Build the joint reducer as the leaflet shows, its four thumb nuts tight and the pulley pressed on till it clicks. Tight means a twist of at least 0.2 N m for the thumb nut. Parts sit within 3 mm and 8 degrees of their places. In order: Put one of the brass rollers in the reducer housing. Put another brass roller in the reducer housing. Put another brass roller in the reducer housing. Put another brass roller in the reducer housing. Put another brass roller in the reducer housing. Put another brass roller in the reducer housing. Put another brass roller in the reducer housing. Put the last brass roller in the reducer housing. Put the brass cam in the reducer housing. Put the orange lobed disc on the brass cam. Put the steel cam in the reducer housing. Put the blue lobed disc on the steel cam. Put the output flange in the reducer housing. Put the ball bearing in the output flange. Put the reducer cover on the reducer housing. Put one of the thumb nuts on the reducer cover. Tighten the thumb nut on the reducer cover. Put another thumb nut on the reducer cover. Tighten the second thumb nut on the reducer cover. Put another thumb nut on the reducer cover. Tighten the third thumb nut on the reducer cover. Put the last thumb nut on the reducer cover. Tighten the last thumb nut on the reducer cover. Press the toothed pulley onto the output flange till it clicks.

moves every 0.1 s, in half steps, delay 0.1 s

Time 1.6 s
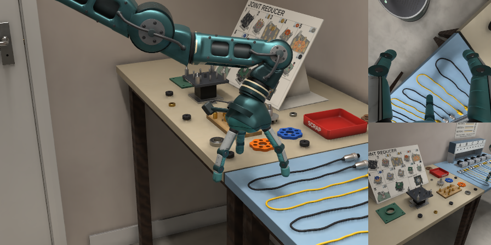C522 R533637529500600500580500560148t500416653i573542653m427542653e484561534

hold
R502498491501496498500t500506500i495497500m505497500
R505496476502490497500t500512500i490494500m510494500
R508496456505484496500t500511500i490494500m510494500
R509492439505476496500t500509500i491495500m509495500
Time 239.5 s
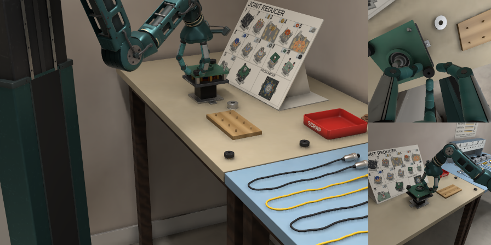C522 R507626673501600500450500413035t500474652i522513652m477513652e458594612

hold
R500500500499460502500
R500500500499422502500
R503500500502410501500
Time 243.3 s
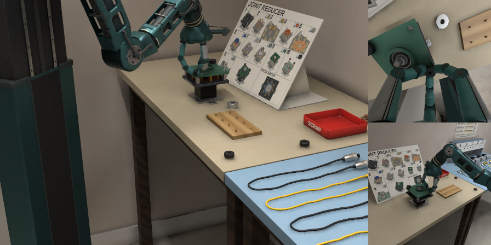C522 R507626674500600500450500413018t500483652i516509652m486508651e458594612

Rt500518491i477487486m520489487
Rt500506497i492495496m507496496
Rt500499500i501500500m499500500
R501498496500500500500t500499500
Rt500499500i501501500m499501500
Rt500499500i502501500m499501500
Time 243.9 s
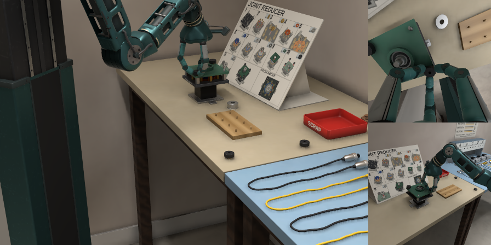C522 R507626673500600500450500413022t500481652i518510652m484509652e458594612

Rt500495500i504502500m496502500
Rt500494499m495503500
hold
Rt500498500i502501500
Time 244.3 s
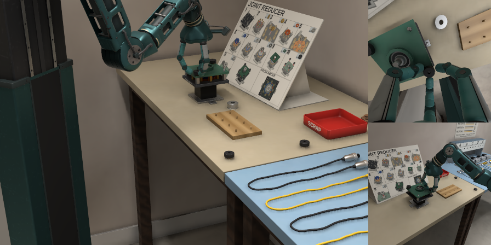C522 R507626673500600500450500413030t500476652i521512652m481511652e458594612

hold
hold
R500502500500462500500
R500502500500422500500
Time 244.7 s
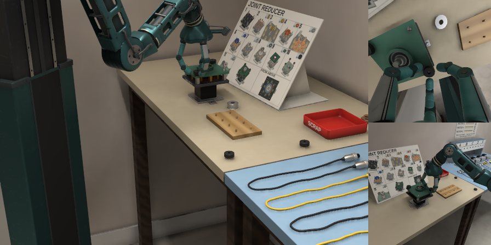C522 R507626673500600500453500412035t500474652i522513652m478513652e458594612

R501500498499408502500
R501498498499408502500
R500500500500410500500
R502500501500408500500
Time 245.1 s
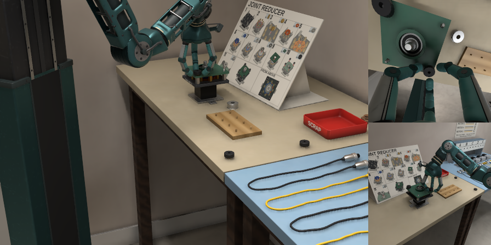C522 R507626673501600499520499402035t500474652i522513652m478513652e464592613

R502498501499408502500
R502498501500416503500
R500500500502448501500
R500500500500482500500
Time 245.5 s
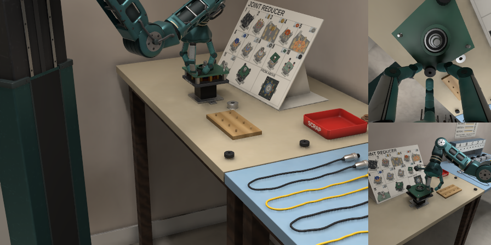C522 R507626673500600500575500433035t500474652i522513652m478513652e472587619

hold
hold
Rt500502500i498499500m501499500
Rt500504500i496498500m503498500
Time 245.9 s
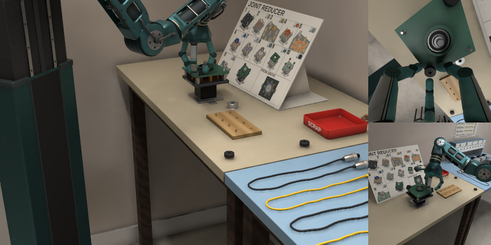C522 R507626673501600500577499436035t500474652i522513652m478513652e473586620

Rt500504500
Rt500504500i496498500m503498500
Rt500504500i496498500m503498500
Rt500504500i496498500m503498500
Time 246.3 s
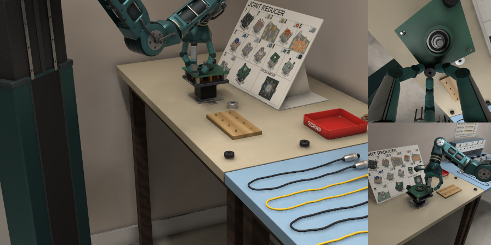C522 R507626673501600500577499436027t500478652i519511652m481511652e473586620

Rt500504500i500500499m503498500
Rt500499500m503498501
Rm503498501
R501500498t500506497i493496497m505497497
Rt500516493i482490491m516491490
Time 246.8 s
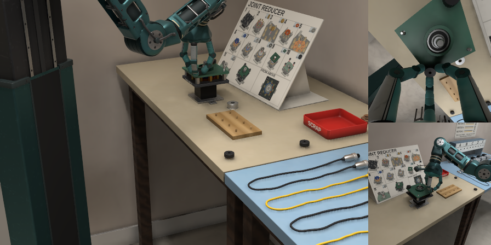C522 R507626673501600500577499436023t500480653i519511652m485509653e473586620

Rt500519491i477487487m520488486
R500498500500506500500
R501498498500538500500t500519490i476486485m522488485
R501498498500574500500t500521489i473485483m524486483
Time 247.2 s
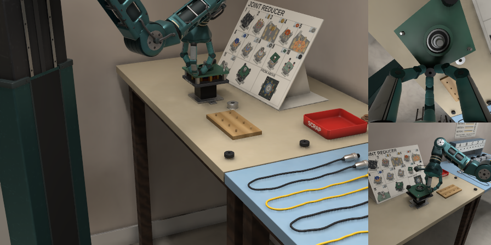C522 R507626673500600499573499432019t500482652i517510651m486508651e473587619

R501498498501590498500t500524487i471483480m526485480
R501498498501594498500m526485481
R502498497501594498500
R501498496500594500500t500523487
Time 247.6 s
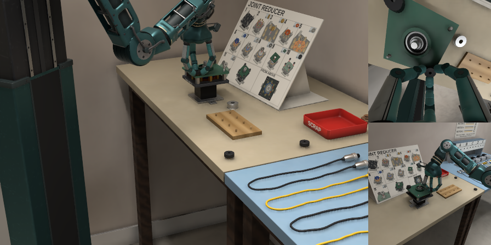C522 R507626673500600499524499403018t500483652i517510651m486508651e466591614

R501498496500594500500
R498498496500588497500
R498498499500556497500i473485482
hold
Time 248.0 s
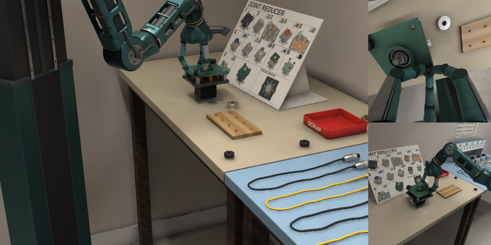C522 R507626673500600500454500411018t500481652i514508651m486508651e459594612

hold
hold
Rt500514494i486493493m514492492
Rt500499500i499500500m501500500
Ri501500500m499500500
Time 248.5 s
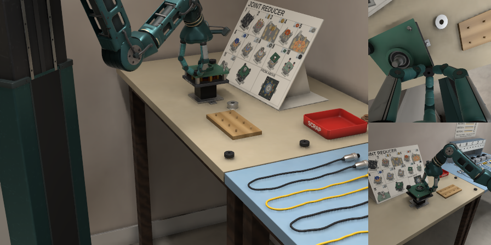C522 R507626673500600500451500413018t500481652i514508651m486508651e458594612

Rt500499500i501501500m499501500
R502500501500502500500t500499499i501501499m499501499
Rt500498499i502501499m499501499
Rt500495499i505503500m495503499
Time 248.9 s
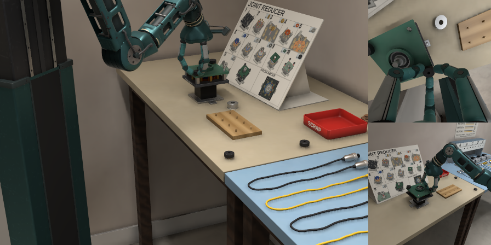C522 R507626673500600500450500413023t500478653i516509651m483510652e458594612

Rt500497500i505503501m494503500
hold
Ri502501501m498501501
hold
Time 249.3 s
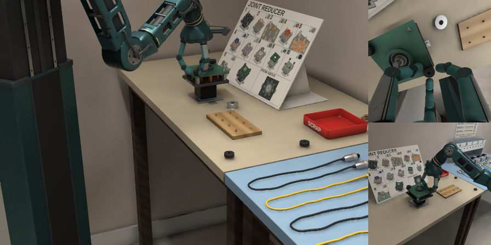C522 R507626673500600500450500413033t500475652i521512651m478513652e458594612

Ri501501501
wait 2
R498500499500486500500
R498498499500474500500
R500488500500480500500
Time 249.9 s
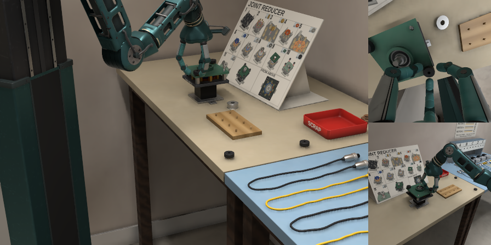C522 R507626673500600500456500410035t500475652i522513653m478513652e459594612

R500478500
R501472498500496500500
R502472494500494500500
R505484471500494500500
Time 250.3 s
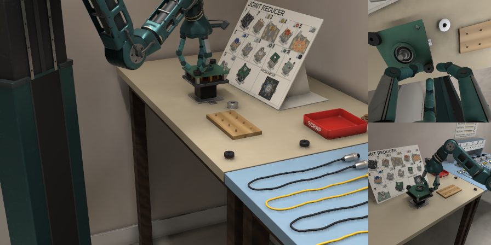C522 R507621673501600500463500407035t500475652i522513653m478513652e460593613

R510496444500494500500
R515508418
R518516403499496502500
R519522399
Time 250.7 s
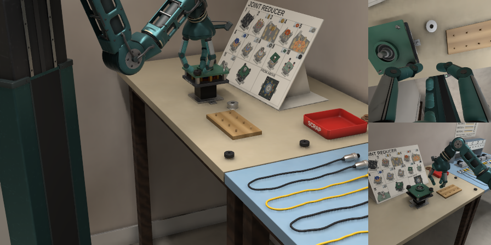C522 R509620662501600500467500406035t500475652i522513653m478513652e459595607

R519522396500496500500
R519522396
R517522398497498500500
R519522396497496500500
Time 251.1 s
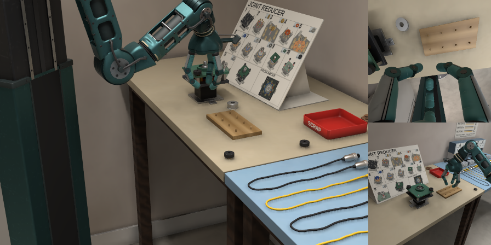C522 R513625639501600501469501405035t500475652i522513653m478513652e454598597

R520522395
R521522396500498500500
R519522396499496502500
R517522398497496500500
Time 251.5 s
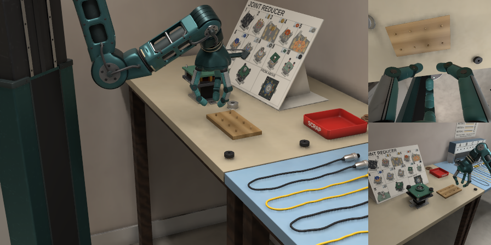C522 R518631613500600501472501404035t500475652i522513653m478513652e452598591

R520520397
R520520397498498499500
R519520399497496500500
R517522405497496500500
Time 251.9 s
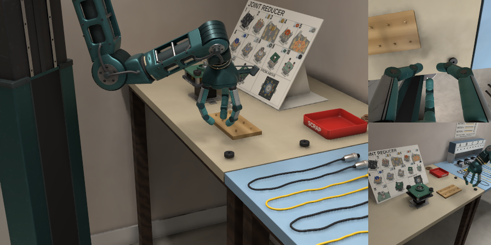C522 R522635590501600500474501403035t500475652i522513653m478513652e455598586

R516522419499496502500
R510526447499492502500
R505526474498492499500
R502516491498496499500
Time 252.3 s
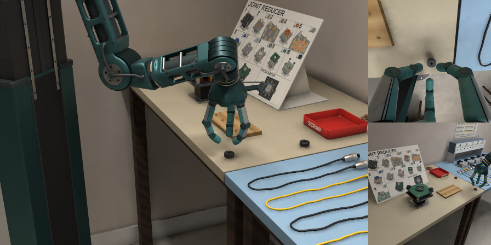C522 R525641575500600500479500402035t500475652i522513653m478513652e461596581

R501506498
R500500500
hold
hold
hold
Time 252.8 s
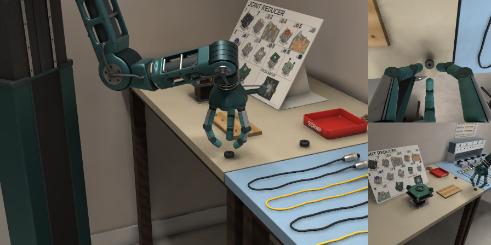C522 R525642574500600500480500402035t500475652i522513653m478513652e461596581

R502516501500498500500t500499500
R503532502
R503530500500498500500
R501522498
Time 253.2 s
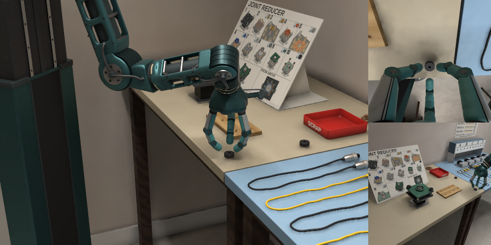C522 R526646575500600500481500402035t500474652i522513653m478513652e461596581

R500520500
R499520502
R500512500
hold
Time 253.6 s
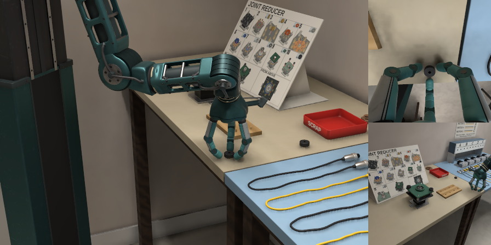C522 R526650575500600500481500402035t500474652i522513653m478513652e461596581

hold
Rt500502500i498499500m502499500
Rt500504500i496498500m504498500
Ri496497500
Rt500504500i496497500m504498500
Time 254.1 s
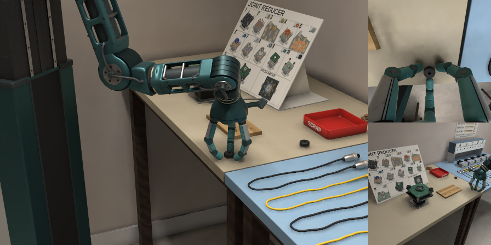C522 R526651575500600500481500402032t500476652i521512653m479512652e461596581

Rt500504500i496497500m504498500
Rt500504500i496497500m504498500
Rt500504500i495497500m504498500
Rt500501500i497498499m502499499
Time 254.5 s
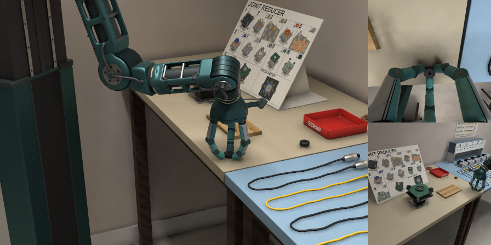C522 R526651574500600500481500402023t500480652i517510653m483510653e461596581

Rt500504498i493496496m506496497
Rt500508496i489494494m510494494
Rt500509496i489493494m511494494
hold
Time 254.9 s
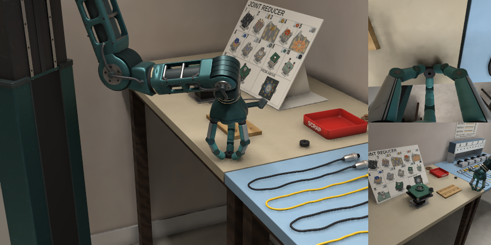C522 R526651575500600500481500402020t500481652i516509652m484509652e461596581

hold
R499488502
R498474506500498500500
R493468525500490500500
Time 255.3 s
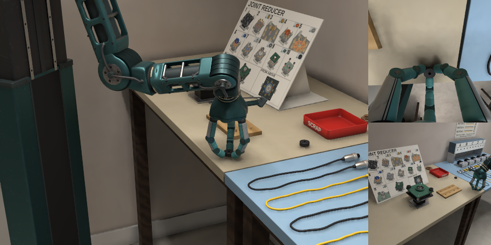C522 R525649575500600500481500402020t500481652i516509652m484509652e460596581

R485470549500482500500
R480470573500476500500
R475472589500470500500
R473472592501468496500
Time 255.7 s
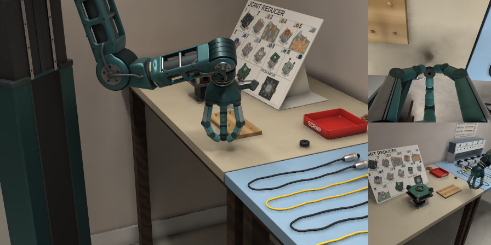C522 R522642587501600499496499400020t500481652i516509652m484509652e458597584

R471474591502468491500
R473472592503468490500
R471472594506468489500
R470472595506466489500
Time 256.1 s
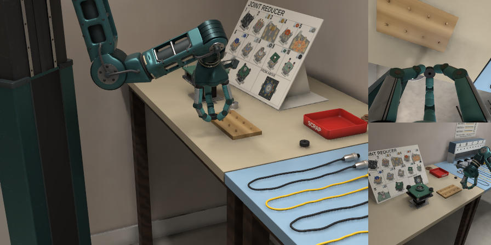C522 R516636608508600501521499402020t500481652i516509652m484509652e453598589

R470472595504466491500
R472472597506466492500
R475472596506466492500
R475470596508466493500
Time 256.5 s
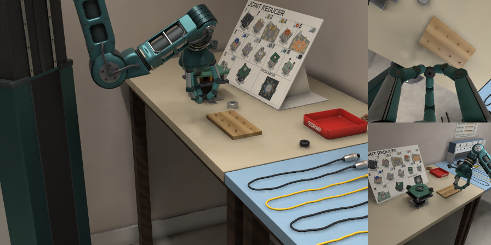C522 R509630629514599507545500411020t500481652i516509652m484509652e451599592

R473470595506468495500
R473472595506468495500
R475472596506466495500i489493494m509495496
R476474597505468496500
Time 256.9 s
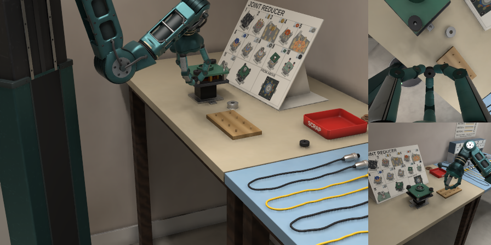C522 R503623650516598514566500425020t500481652i516509652m484509652e455598598

R479476600502472497500
R485480602499474502500
R490484603495478506500
R494488604490480510500
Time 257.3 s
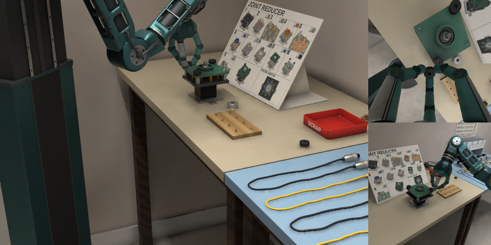C522 R499619673513598517581499441020t500481652i515509652m484509652e462594610

R497492600484482511500
R497496580482488511500
R499500554482492511500
R500510530486496509500
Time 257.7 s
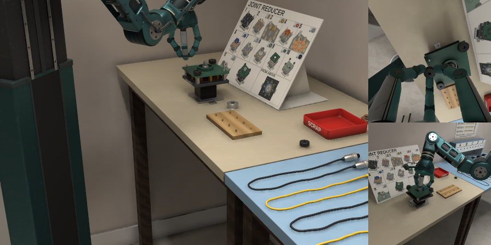C522 R498618691505600507586499450020t500481652i515509652m484509652e471582629

R500518513494498505500
R499514502
hold
hold
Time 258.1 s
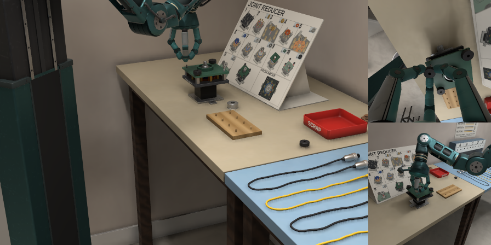C522 R498620695500600500588500452020t500481652i515509652m484509652e474577635

R500500500500500500500
hold
R502502501
R503510500
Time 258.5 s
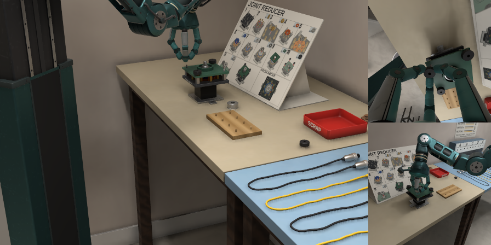C522 R498621695500600500588500452020t500481652i515509652m484509652e474577635

R504520498
R503520500
R502514501
R500510500
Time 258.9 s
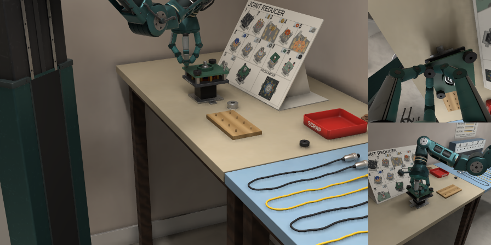C522 R498624695500600500588500452020t500481652i515509652m484509652e474577635

R500508500
hold
hold
R499502502500528500500
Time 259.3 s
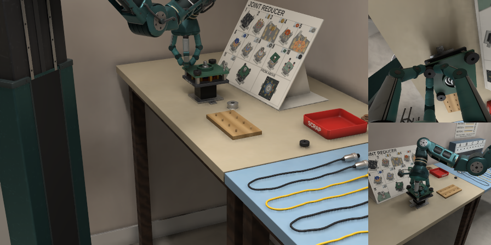C522 R499625695500600500588500452020t500481652i515509652m484509652e474577635

R500502500500558500500
R500500500500568500500
R500500500500564500500
R499502502502540501500
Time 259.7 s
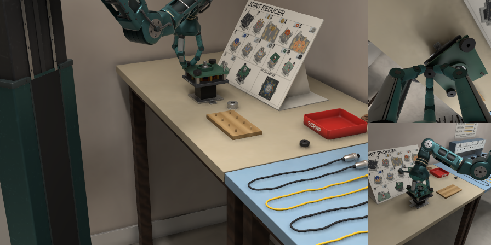C522 R499625695500600499562500421020t500481652i515509652m484509652e471582631

hold
R500500500501502498500
hold
hold
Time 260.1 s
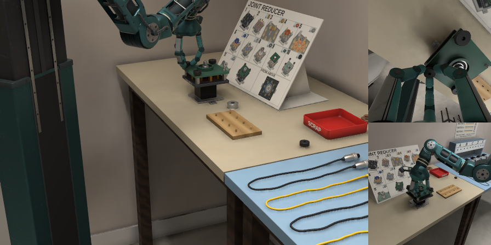C522 R499625695500600500552500414020t500481652i515509652m484509652e469584629

Rt500506497i492495496m507496496
Rt500502499i497498499m503498499
Rt500499500i501500500m499500500
Rt500499500m499501500
Rt500498500i501501500m498501500
Rt500498500i502501500m498501500
Rt500495500i506503500m495503500
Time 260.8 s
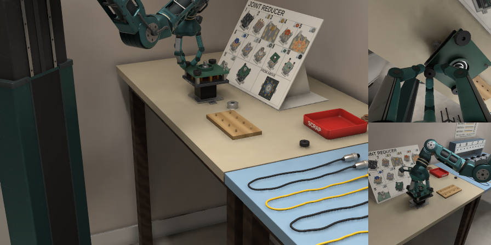C522 R498625695500600500552500415024t500479652i517510653m482510652e469584629

hold
hold
Rt500498500
R500500500499496502500
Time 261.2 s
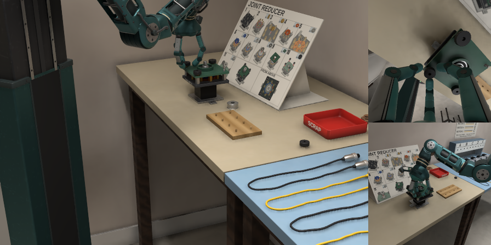C522 R498626695500600500552500415035t500475652i522513653m478513652e469584629

R500502500499476502500
R500502500500454500500
R500500500500444500500
R500498500500448500500
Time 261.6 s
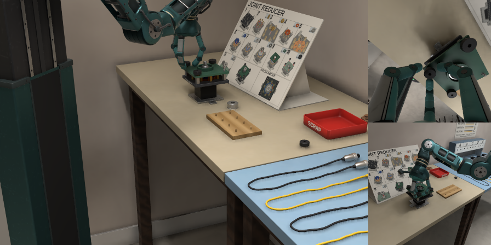C522 R498626695500600500571500429036t500474652i523513653m477513652e471582630

R500500500500468500500
hold
hold
hold
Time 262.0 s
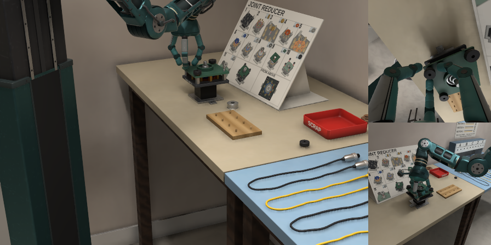C522 R498626695500600500583500444036t500474652i523513653m477513652e473579633

R475498503
R457498507
R474500501
R502500491
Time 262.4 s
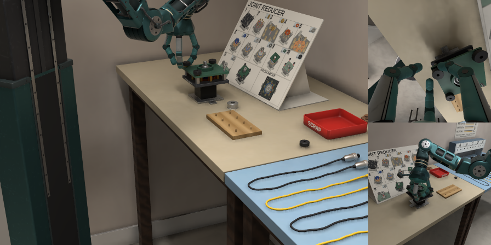C522 R493626696500600500583500444039t500473652i526515654m477513652e470580633

R515500484i496498498
R517500478i495497498
R512500474
R507500475i494496498
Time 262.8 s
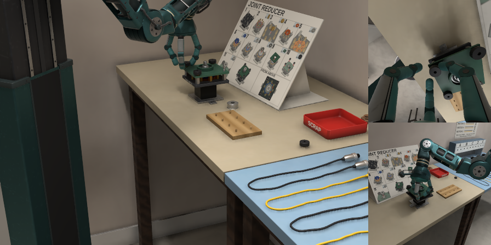C522 R496625693500600500583500444039t500473652i526515653m477513652e471581632

R515502481i493496498
R527502491i493496498
R524500505
R512500517i501500500
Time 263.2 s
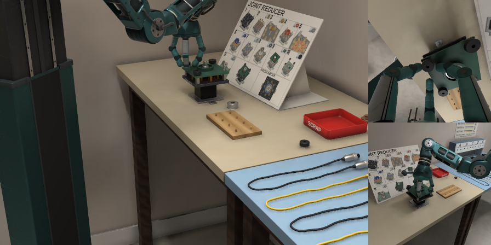C522 R499626690500600500583500444035t500473652i521512652m477513652e473581630

R513498522i503502501
R520500520t500503500
R523500513
R522500507t500505499
